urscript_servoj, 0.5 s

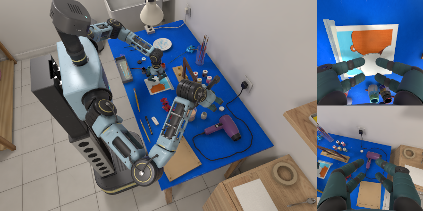R joints 52 70 -25 118 76 -85 113, 519 -299 441, 62 17 -77, 26 -97 -1, 24, tips 19 -20 131, 19 20 131, -19 20 131, -19 -20 131. L joints 55 48 -87 92 67 -71 46, 432 226 39, -6 0 -100, -100 4 6, 18, tips 19 17 109, 19 -17 109, -19 -17 109, -19 17 109. Torso joints 758. Base. Camera 161 -730 1185, 15 54 -83, 94 -34 -5
servoj([0.9124, 1.2188, -0.4317, 2.0648, 1.3276, -1.4797, 1.9732]) # right
rq_move(200) # right
set_thumb([0.019, -0.020, 0.131]) # right
set_index([0.019, 0.020, 0.131]) # right
set_middle([-0.019, 0.020, 0.131]) # right
set_ring([-0.019, -0.020, 0.131]) # right
servoj([0.9622, 0.8314, -1.5120, 1.6131, 1.1718, -1.2442, 0.7998]) # left
rq_move(213) # left
set_thumb([0.019, 0.017, 0.109]) # left
set_index([0.019, -0.017, 0.109]) # left
set_middle([-0.019, -0.017, 0.109]) # left
set_ring([-0.019, 0.017, 0.109]) # left
set_torso([0.758])
set_base([0.000, 0.000, 0.0000])

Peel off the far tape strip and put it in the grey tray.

servoj([0.9117, 1.2210, -0.4296, 2.0668, 1.3303, -1.4791, 1.9737]) # right
rq_move(201) # right
set_middle([-0.019, 0.019, 0.131]) # right
servoj([1.0272, 0.5556, -1.4963, 1.1174, 1.2721, -1.2284, 0.5937]) # left
set_thumb([0.019, 0.018, 0.109]) # left
set_base([0.000, 0.000, -0.0002])
